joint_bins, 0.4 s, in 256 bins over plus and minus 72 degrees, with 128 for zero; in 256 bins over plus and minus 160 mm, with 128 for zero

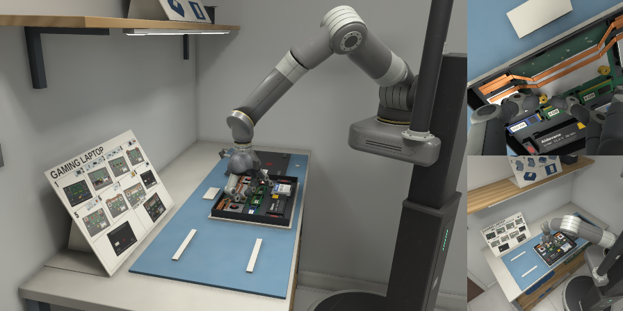R joints -84 57 -40 102 34 50 95, 388 416 44, 0 -7 -100, 1 -100 7, 17, tips 0 -22 158, 30 125 157, 0 19 160, -30 121 160. Torso joints 873. Base. Camera -390 1315 593, 64 -70 -32, -73 -68 2

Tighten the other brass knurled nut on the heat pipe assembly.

141 118 149 132 109 107 66 29 128 128 128 128 128 128 128 128 128 128 128 128 128 128 128 128
